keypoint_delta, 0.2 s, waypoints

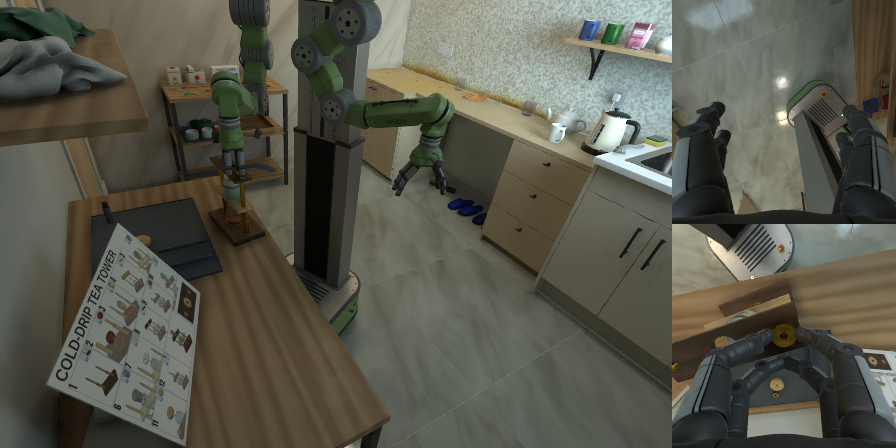R -281 537 1024, 0 100 0, 34 0 -94, 20, tips 17 -18 146, 18 18 146, -18 5 142, -18 -6 142. L 302 555 1021, 0 100 0, -99 0 -16, 126, tips 18 74 147, 18 -74 147, -18 -74 147, -18 74 147. Base. Camera 791, 4 57 82, 100 -7 0

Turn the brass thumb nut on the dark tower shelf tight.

R500500502507501486492501513t501521491i498471487m500485492r500516492 L499500500502501501502499498 B501500500
